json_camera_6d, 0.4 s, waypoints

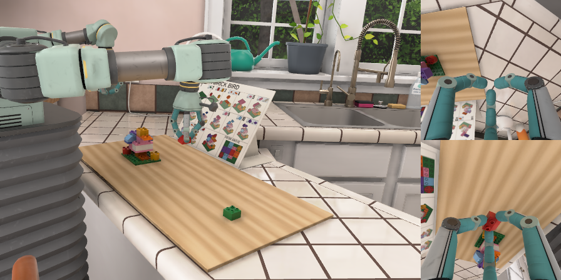R -78 -11 1134, -9 94 33, -86 9 -50, 24, tips 0 -16 143, 20 7 145, -21 8 144. L -413 -184 1427, -5 96 29, -86 -18 47, 15, tips 0 15 132, 13 -8 133, -14 -8 133. Base. Camera 442, 5 -96 -28
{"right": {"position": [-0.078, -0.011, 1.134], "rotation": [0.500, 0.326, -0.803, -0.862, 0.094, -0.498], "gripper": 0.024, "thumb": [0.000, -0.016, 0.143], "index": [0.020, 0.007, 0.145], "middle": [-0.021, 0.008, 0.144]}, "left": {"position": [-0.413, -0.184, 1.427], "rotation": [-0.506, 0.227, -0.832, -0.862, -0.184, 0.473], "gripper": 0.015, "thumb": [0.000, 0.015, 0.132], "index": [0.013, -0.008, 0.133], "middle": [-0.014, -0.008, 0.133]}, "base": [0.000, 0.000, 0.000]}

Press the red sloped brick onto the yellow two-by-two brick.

{"right": {"position": [-0.152, -0.045, 1.170], "rotation": [-0.227, 0.314, -0.922, -0.969, -0.171, 0.181], "gripper": 0.010, "thumb": [0.000, -0.011, 0.140], "index": [0.001, 0.003, 0.136], "middle": [0.000, 0.003, 0.135]}, "left": {"position": [-0.413, -0.184, 1.427], "rotation": [-0.505, 0.227, -0.832, -0.862, -0.183, 0.473], "gripper": 0.015, "thumb": [0.000, 0.015, 0.132], "index": [0.014, -0.008, 0.133], "middle": [-0.014, -0.008, 0.133]}, "base": [0.000, 0.000, 0.000]}
